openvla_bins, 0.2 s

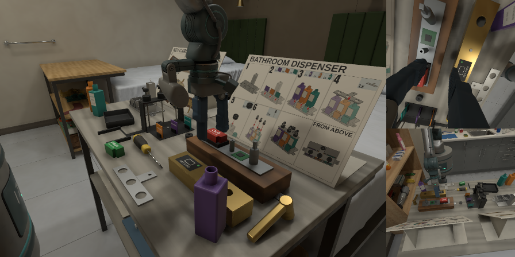R 26 14 572, 2 92 39, -82 24 -52, 51. Camera 357, -2 -91 -40

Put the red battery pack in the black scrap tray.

136 113 152 128 128 128 145
